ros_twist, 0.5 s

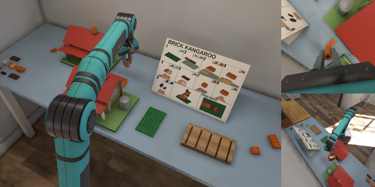R 761 310 186, 0 1 -100, -94 34 0, 22. Base. Camera 51 -311 977, 54 41 -74, 60 -80 0

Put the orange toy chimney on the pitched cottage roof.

twist: {linear: {x: -0.206, y: 0.017, z: 0.131}, angular: {x: 0.00, y: -0.01, z: 0.25}}
gripper: {position: 0.000}
cmd_vel: {linear: {x: 0.000, y: 0.000}, angular: {z: 0.000}}
